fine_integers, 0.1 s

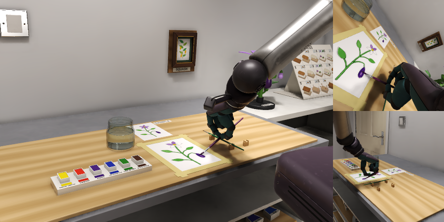R 450 145 46, 11 -26 -96, 94 34 2, 0, tips 17 37 106, 19 53 109, 7 44 65, -10 42 58, -21 40 53. Base. Camera -306 469 359, 94 -20 -28, -19 -98 4
44958,14493,4589,16713,23628,-2154,0,1747,3695,10644,1929,5256,10854,651,4418,6464,-1044,4241,5769,-2099,3991,5324,0,0,0

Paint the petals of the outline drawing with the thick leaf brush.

44257,13943,4637,16719,23622,-2143,51,1765,4030,10501,2003,4854,10620,648,4440,6530,-1062,4257,5722,-2025,3990,5358,-17,-8,1
